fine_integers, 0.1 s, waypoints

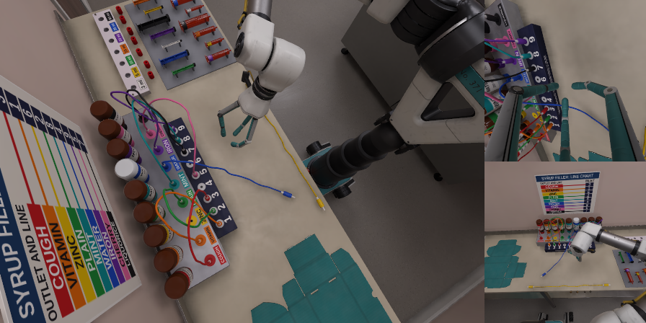R 492 -241 121, 42 3 -91, -69 66 -30, 32, tips 0 -22 199, 19 11 200, -20 11 199. Base. Camera 624 -16 784, -18 -20 -96, -88 48 7
49153,-24077,12139,-11404,24788,-2082,3185,0,-2221,19938,1906,1111,19955,-1981,1109,19930,0,0,0

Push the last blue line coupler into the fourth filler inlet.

48543,-19910,10635,-20567,20827,-910,3221,0,-2216,19941,1907,1122,19949,-2066,1164,19936,43,7,-6
